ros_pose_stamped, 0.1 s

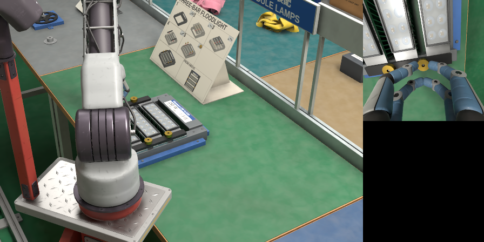R 784 301 75, 0 0 -100, -72 70 0, 17, tips 19 -17 146, 18 17 146, -18 5 141, -18 -5 141. Base. Camera -666 -590 1128, 76 33 -56, 40 -92 0
pose: {position: {x: 0.7836, y: 0.3015, z: 0.0747}, orientation: {x: -0.390, y: 0.921, z: -0.001, w: 0.000}}
gripper: {position: 0.0173}
thumb: {thumb_x: 0.0188, thumb_y: -0.0167, thumb_z: 0.1456}
index: {index_x: 0.0184, index_y: 0.0166, index_z: 0.1455}
middle: {middle_x: -0.0184, middle_y: 0.0048, middle_z: 0.1411}
ring: {ring_x: -0.0184, ring_y: -0.0053, ring_z: 0.1413}
base: {forward: 0.0000, left: 0.0000, turn_left: 0.000}

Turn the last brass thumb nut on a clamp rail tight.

pose: {position: {x: 0.7878, y: 0.2940, z: 0.0751}, orientation: {x: -0.154, y: 0.988, z: -0.001, w: 0.000}}
gripper: {position: 0.0023}
thumb: {thumb_x: 0.0188, thumb_y: 0.0063, thumb_z: 0.1351}
index: {index_x: 0.0184, index_y: -0.0154, index_z: 0.1290}
middle: {middle_x: -0.0184, middle_y: -0.0137, middle_z: 0.1306}
ring: {ring_x: -0.0184, ring_y: 0.0142, ring_z: 0.1308}
